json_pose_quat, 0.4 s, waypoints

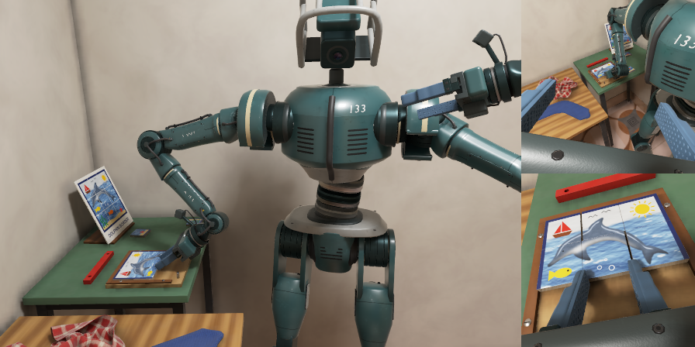R 166 -489 850, 21 -79 -57, -97 -25 0, 44. L 309 179 1329, -23 -92 -32, -89 33 -32, 110. Base. Camera 1142 101 1425, -93 -26 -27, -27 96 -3
{"right": {"position": [0.166, -0.489, 0.850], "rotation": [0.281, 0.702, -0.542, 0.366], "gripper": 0.044}, "left": {"position": [0.309, 0.179, 1.329], "rotation": [0.391, 0.385, -0.717, 0.431], "gripper": 0.110}, "base": [0.000, 0.000, 0.000]}

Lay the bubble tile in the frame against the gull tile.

{"right": {"position": [0.166, -0.487, 0.849]}}
